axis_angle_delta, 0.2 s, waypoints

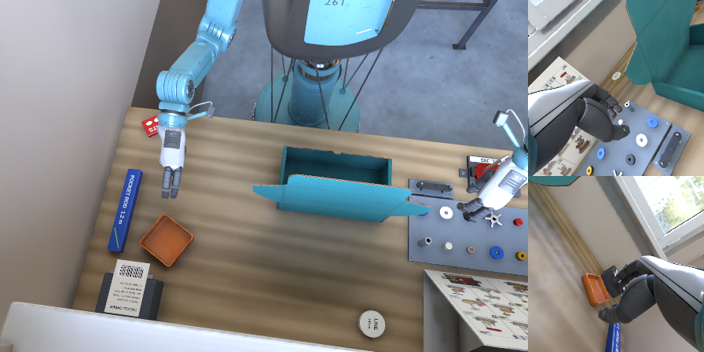R 471 -458 100, 42 -27 -87, 90 -4 44, 55, tips 15 12 124, 21 82 125, 4 81 125. L 602 190 163, -10 -7 -99, -81 59 4, 28, tips 15 -25 124, 21 -68 125, 4 -68 125. Base. Camera 785 -275 969, -33 4 -94, 11 99 0

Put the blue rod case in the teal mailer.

right position: 0.8 -2.1 0.0; rotation: 0.40 -0.10 -0.91 9.9; gripper: 5.5; thumb: 0.0 0.1 0.0; index: 0.0 0.0 0.0; middle: 0.0 0.0 0.0
left position: 0.0 0.0 -0.1; rotation: 0.13 -0.11 -0.99 0.9; gripper: 2.8; thumb: -0.1 0.1 0.0; index: 0.0 -0.1 0.0; middle: 0.0 -0.1 0.0
base: 0.0 0.0 0.0
